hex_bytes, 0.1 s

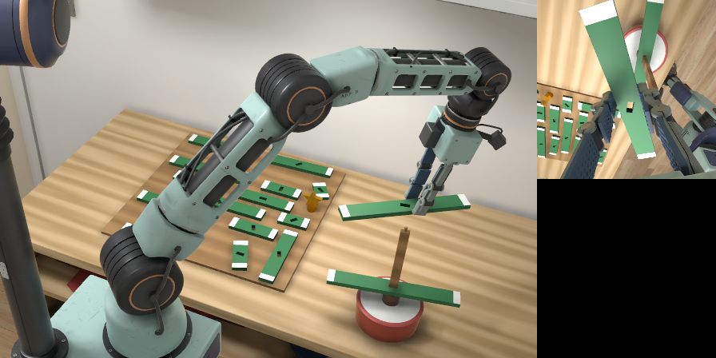R 318 805 993, -21 98 2, 17 5 -98, 33. Base. Camera 1105, 2 61 79, 100 -4 0

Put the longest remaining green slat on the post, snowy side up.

7E88777FE800800800D5B800800800
